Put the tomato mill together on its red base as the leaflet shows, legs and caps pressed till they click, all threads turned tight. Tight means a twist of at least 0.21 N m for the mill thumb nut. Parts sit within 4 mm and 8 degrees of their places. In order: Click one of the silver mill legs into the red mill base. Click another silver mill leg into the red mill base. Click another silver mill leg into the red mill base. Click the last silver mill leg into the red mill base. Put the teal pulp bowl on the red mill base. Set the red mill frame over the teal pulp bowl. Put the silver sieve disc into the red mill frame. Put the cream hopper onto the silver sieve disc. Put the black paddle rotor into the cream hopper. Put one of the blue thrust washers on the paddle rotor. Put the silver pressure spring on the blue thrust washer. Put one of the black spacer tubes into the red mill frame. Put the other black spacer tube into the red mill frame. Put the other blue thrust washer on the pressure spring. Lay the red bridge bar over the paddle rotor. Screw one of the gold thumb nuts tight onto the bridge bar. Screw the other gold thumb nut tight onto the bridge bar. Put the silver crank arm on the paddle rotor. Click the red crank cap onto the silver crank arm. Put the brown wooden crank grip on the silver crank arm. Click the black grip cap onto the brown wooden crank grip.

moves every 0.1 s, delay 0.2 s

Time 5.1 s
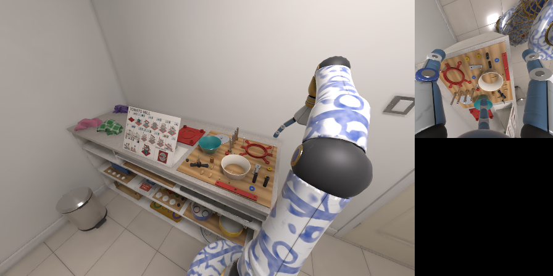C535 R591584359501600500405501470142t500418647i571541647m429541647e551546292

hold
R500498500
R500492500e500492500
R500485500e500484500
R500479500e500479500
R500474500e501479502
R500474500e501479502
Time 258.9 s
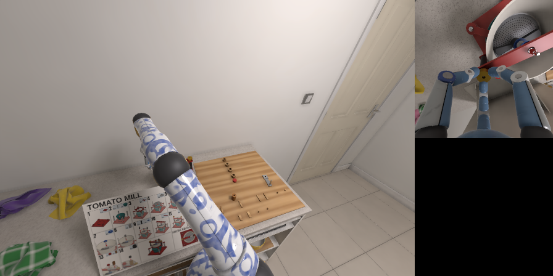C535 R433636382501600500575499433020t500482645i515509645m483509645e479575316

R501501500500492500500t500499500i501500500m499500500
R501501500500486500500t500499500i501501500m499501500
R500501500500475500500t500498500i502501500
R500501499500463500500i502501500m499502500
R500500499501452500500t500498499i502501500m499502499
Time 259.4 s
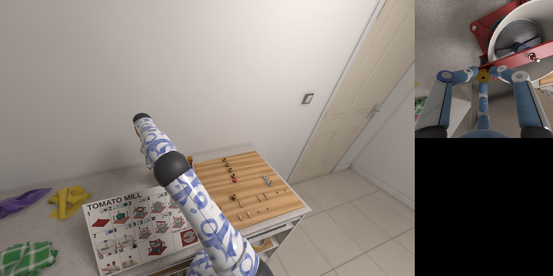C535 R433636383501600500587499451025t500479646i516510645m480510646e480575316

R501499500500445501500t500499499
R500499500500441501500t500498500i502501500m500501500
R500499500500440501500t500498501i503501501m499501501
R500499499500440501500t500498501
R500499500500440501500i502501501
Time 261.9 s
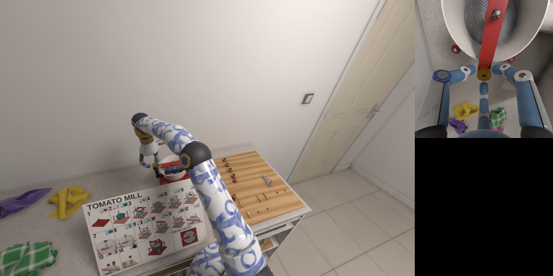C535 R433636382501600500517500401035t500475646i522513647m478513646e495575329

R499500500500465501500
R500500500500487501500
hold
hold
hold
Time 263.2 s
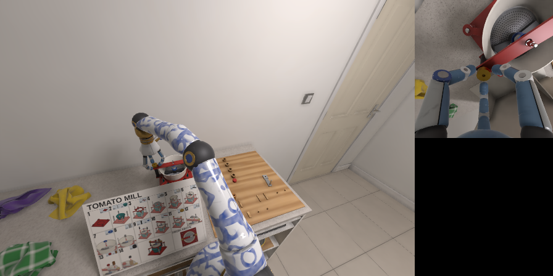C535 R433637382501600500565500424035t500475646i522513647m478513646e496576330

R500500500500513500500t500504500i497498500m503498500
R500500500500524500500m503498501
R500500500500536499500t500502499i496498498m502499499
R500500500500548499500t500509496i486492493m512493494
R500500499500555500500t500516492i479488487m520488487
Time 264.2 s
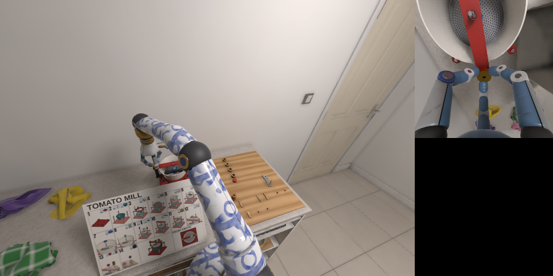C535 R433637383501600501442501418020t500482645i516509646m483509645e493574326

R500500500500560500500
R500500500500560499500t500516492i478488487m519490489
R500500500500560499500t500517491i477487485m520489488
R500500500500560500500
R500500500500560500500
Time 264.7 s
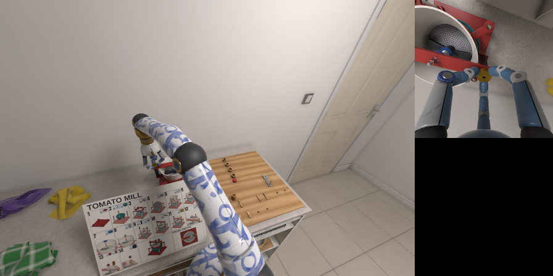C535 R433637383501600500401501515020t500482645i517508646m484509645e489573324

R500500500500560499500
R500500501500560499500
R501500501500560500500
R501500501500560500500
R501501501500560499500
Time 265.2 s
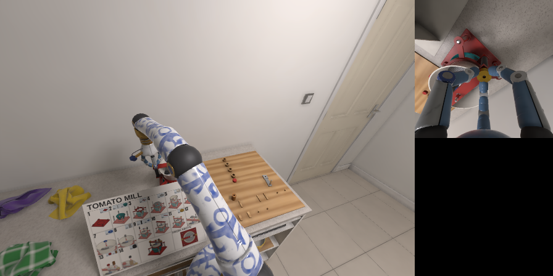C535 R433637383501600500468500595020t500482645i516508646m484509645e487573321

R501501501500560499500
R501501501500560499500
R501501501500560499500
R501501501500560499500
R501501501500560499500
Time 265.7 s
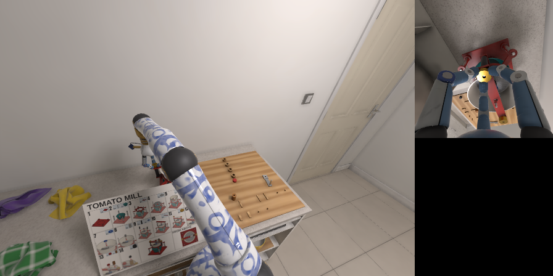C535 R433637382501600500570499572020t500482645i517508645m484508645e483573318

R502501501500560499500t500519490i476488485m521490488
R502501501500560499500
R502501501500560499500
R502501501500556499500
R502501501500535499500
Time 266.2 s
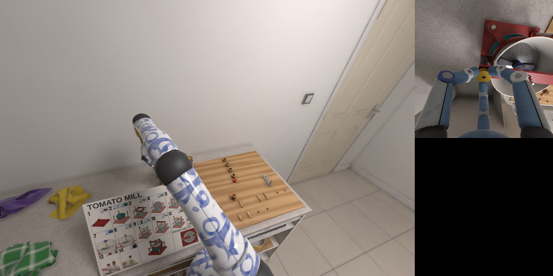C535 R433637382501600501596499470020t500482645i516508645m484508645e480574316

R502501501500513500500
hold
hold
R501500500500500500500t500518491i478486486m522490487
hold
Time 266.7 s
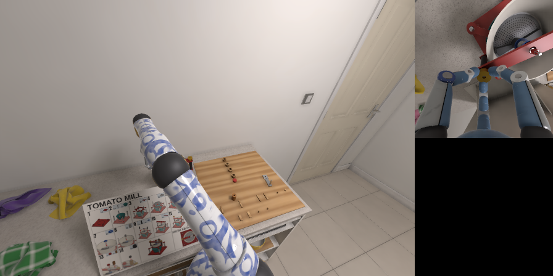C535 R433637382500600501575500433020t500482645i516509645m483508645e479574315

hold
hold
R500500500500500500500
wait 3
R501500500t500517491m521490488
R502500501500498500500t500508496i489493494m510495495
R503501501499496499500t500499500i500500501m501500500
R502501501499491499500i501500500m500501500
R502501501500486500500t500499500i502501500m500501500
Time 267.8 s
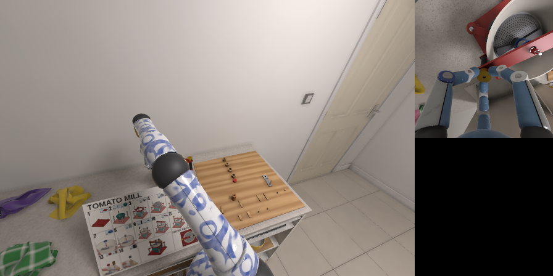C535 R433637382501600501575500434021t500481645i516509646m483508645e479574315

R502501501500475500500t500499500i502501500m500502500
R501500500500464500500t500498500i503501500m499502500
R500500500500452501500t500498499m499502499
R500500499500445501500
R500499499500441501500m500500499
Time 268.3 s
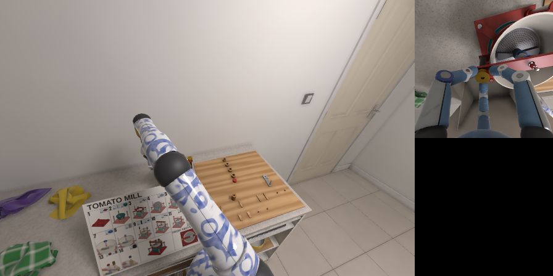C535 R433637383501600500596499473028t500478646i519510646m480510646e481574316

R500499500500440501500t500501500
R500499500500440501500t500500501i501501500m500500501
R500499500500440501500t500499501i502502500m499501501
R500499500500440501500t500499501
R500500500500440501500t500498501m499501501
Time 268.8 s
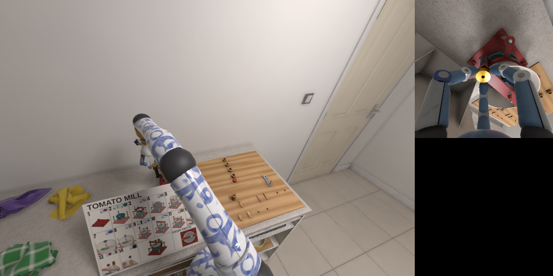C535 R433637382501600500569499573030t500477646i521511646m480511645e484573319

R499500500500441501500i501501501
R500499500500441501500m499501501
R500499500500440500500t500499500
R500500499500440500500
R500500499500440501500
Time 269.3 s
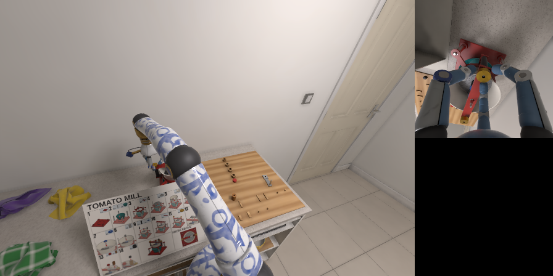C535 R433637383501600500467500594035t500475647i523513647m478513647e487573322

R500499500500440501500
R500499500500440500500
R500500500500440500500
R500500500500440501500
R500499500500440501500
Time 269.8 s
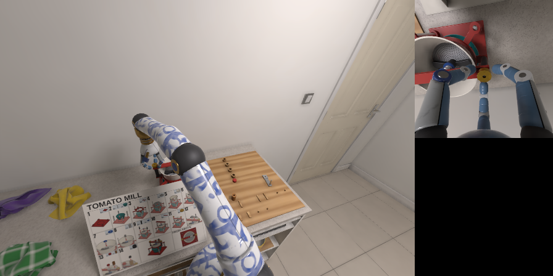C535 R433637383501600500401501513035t500474647i523513647m478513647e490574324

R500499500501440501500
R500499500501441500500
R500499499500440500500
R500500500500440500500
R500500500500440501500
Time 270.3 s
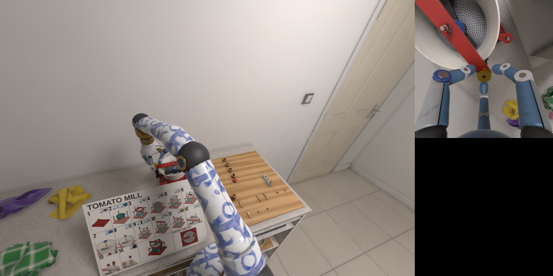C535 R433637383501600501443501418035t500474647i523513647m478513647e493574327

R500499499500440501500
R500499499500440500500
R500499500501445500500
R500500500500465501500
R501500500500487500500
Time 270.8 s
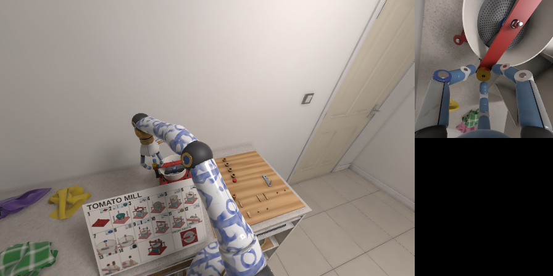C535 R433637382501600500547500412035t500474647i523513647m478513647e496576330

R501500501500498500500
hold
hold
R500500500500502500500t500503500i497498500m503498500
R500500500500504500500t500505500i495497500m505497500
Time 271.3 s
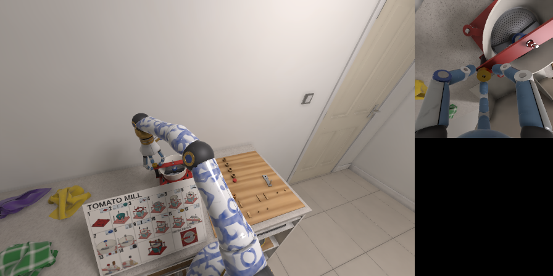C535 R433637383501600500565500424035t500474647i523513647m478513647e496576330

R500500500500508500500t500505500i495497500
R500500499500514500500t500501499i498499499m502499499
R500500499500524500500t500508497i490494495m510494495
R500500500500536500500t500513494i483491491m517490491
R500500500500547500500t500519491i475487485m524486485
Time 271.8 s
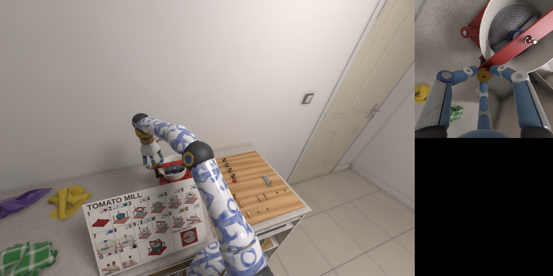C535 R433637382501600500551500414025t500479646i518510646m483510646e496576330

R500499500500555499500t500521489i472486482m527484482
R500499500500559499500t500519490i473487483m525484483
R500500500500560500500t500518491i475489485m523485485
R500500500500560500500t500517492i476490486m521485486
R500500500499560500500t500516492i477491487m520486487
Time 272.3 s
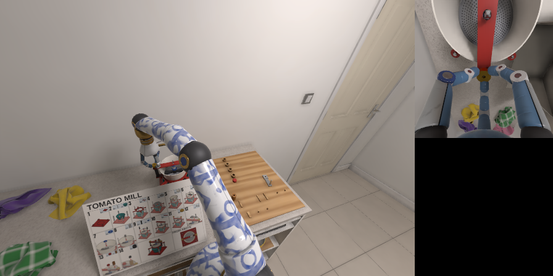C535 R433637383501600501462501408020t500482645i517507645m485510645e493574327

R500500500499560500500t500515493i478492488m520486488
R500500500500560499500t500514493m519487488
R500500500500560499500i479492489m519487489
R500500501500560500500m518488489
R501501501500560500500t500513494i480493490
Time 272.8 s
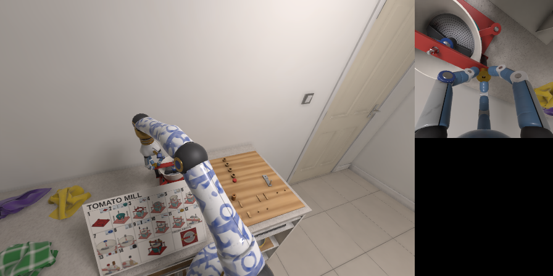C535 R433637382501600501400501492020t500482645i516508645m484510646e490573324

R501501501499560499500
R501501501499560499500
R501501501500560500500
R501501500500560500500i481494490m517488490
R501501501500560499500t500512494
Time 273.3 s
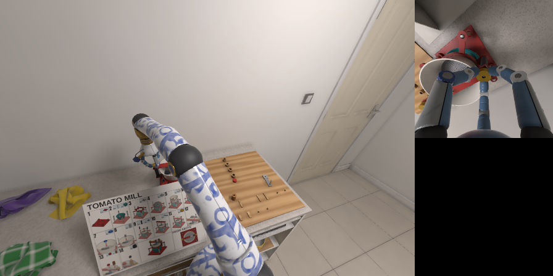C535 R433637383501600500448500585020t500482645i516508646m484510646e487573321

R501501501499560499500
R501501500500560499500
R502501500500560499500
R502501500500560499500
R502501501500560500500t500514494i480494490m519488489
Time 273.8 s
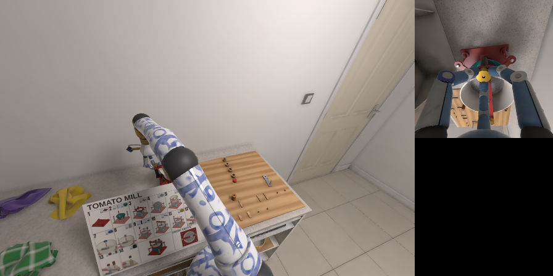C535 R433637382501600501552499585021t500481645i516508646m484509646e484573319

R501501500500560500500
R501502500500560499500
R501502500500560499500
R501502501500560499500i481494491m518489490
R501502501500556499500
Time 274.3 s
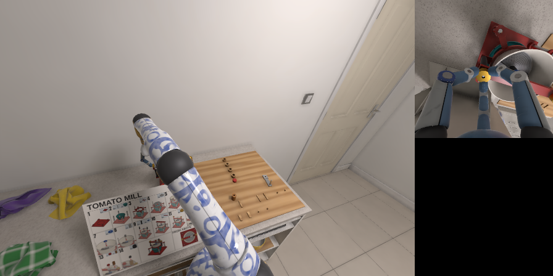C535 R433637383501600501600499492020t500481646i515508645m484509646e480574316

R501502500500536499500t500512494i483495492m518490490
R501502500i485494492m518491490
Rt500510495i486494493m517491491
Ri486495493
R500500500500500500500t500511495i485494493m518491491
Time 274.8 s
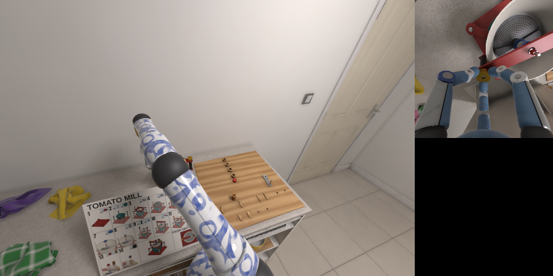C535 R433637383501600501575500433021t500482645i515509646m483509646e479575315

hold
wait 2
R501501500500498500500t500509496i487495493m516492492
R501502500500496500500t500504498i494498497m507497497
R501502500500492500500t500499500i501500500m500501500
R501502500500486500500t500499500i501501500m499501500
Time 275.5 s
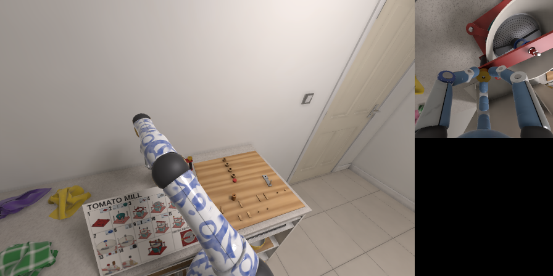C535 R433637383501600501576500434021t500482645i515510646m483509646e479574315

R501501500500475500500t500499500i502501500m499501500
R500500500500464500500t500498500i502501500m499501500
R500500500500453500500t500497500i504502501m498502500
R500500500500444501500i503502500
R500499500500441501500t500499500
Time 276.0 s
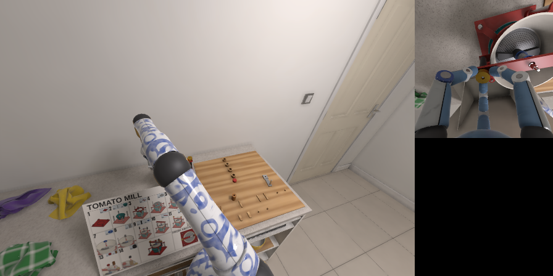C535 R433637382501600501596499473027t500478646i517511646m480510647e480574316

R499499500500440501500i502501500
R499499499500440501500i502501501
R500499499500440501500t500499500
R500499500500440501500i502500500
R500500501500440500500m501502500
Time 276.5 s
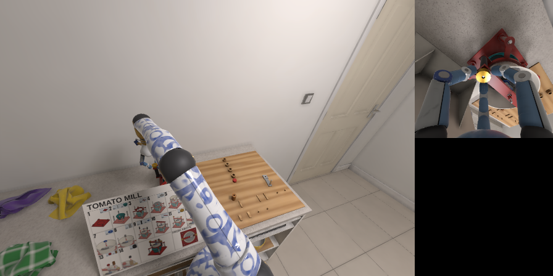C535 R433637382501600500569499572033t500476646i520513646m476510647e484573319

R500500500500440500500t500499501i501500500m500501500
R500499499500440501500
R500499499500440501500
R500499500500441500500t500499500
R500500500500441500500
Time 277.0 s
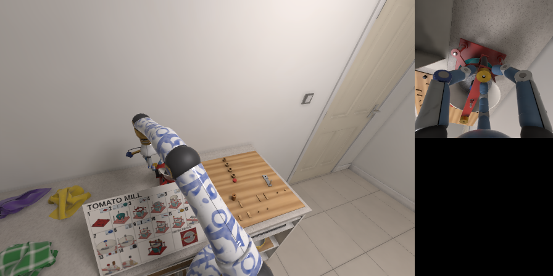C535 R433637383501600501466500594035t500475647i522513646m478513647e487573321

R500500500500440501500
R501499500500440501500
R500499500500440500500
R500500500500440500500
R500499500500440501500
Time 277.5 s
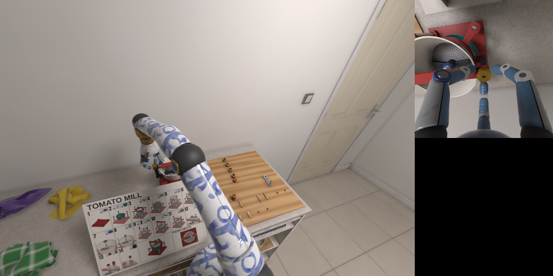C535 R433637383501600501401501513035t500474647i522513646m478513647e490573324

R500499500500440501500
R500499499501440500500
R500500499501440500500
R500499500500440500500
R500499500500441500500
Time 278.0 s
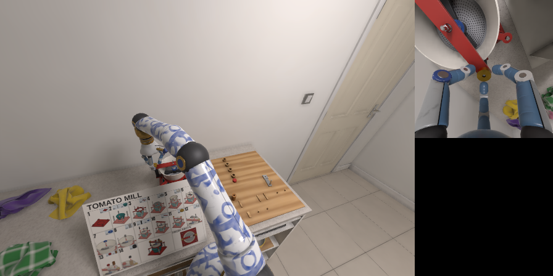C535 R433637382501600501444501417035t500474647i522513646m478513647e493574327

R500500500500441501500
R500499499500440501500
R500499500500444501500
R500499500500465500500
R500500500500487500500
